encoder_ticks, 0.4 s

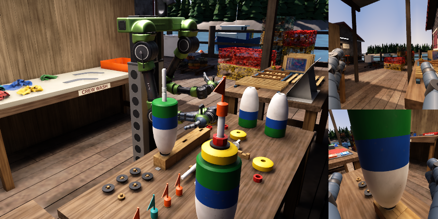R joints -19 3 100 85 105 -14, 386 -311 234, -59 -81 2, -81 59 -1, 126, tips 0 -80 142, 12 79 144, -12 79 144. L joints 0 -42 135 -102 -74 160, 178 441 311, -39 84 38, 88 46 -12, 126, tips 0 75 145, 12 -74 147, -12 -74 147. Torso joints 518. Base. Camera 1048 -1289 726, -58 74 -34, 79 61 -1
1830,2086,3185,3020,3237,1884,126,0,-80,142,12,79,144,-12,79,144,2047,1574,3581,888,1205,3870,126,0,75,145,12,-74,147,-12,-74,147,518,0,0,2048

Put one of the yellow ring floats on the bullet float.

1735,2055,3171,3037,3059,1970,120,0,-68,145,12,67,147,-12,67,147,2047,1574,3581,888,1205,3870,126,0,75,145,12,-74,147,-12,-74,147,518,0,0,2048
